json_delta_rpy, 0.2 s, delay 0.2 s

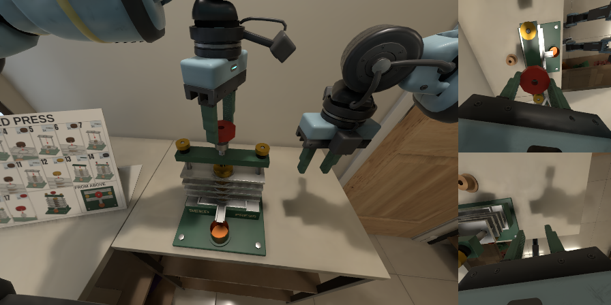R 445 -160 200, 0 0 -100, 9 -100 0, 41. L 446 45 290, 0 1 -100, -93 36 0, 53. Base. Head 5 42. Camera 200 7 451, 74 7 -67, 9 -100 0

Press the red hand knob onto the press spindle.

{"left": {"position": {"x": -0.1, "y": -0.1, "z": -1.2}, "grip": 0.36}}
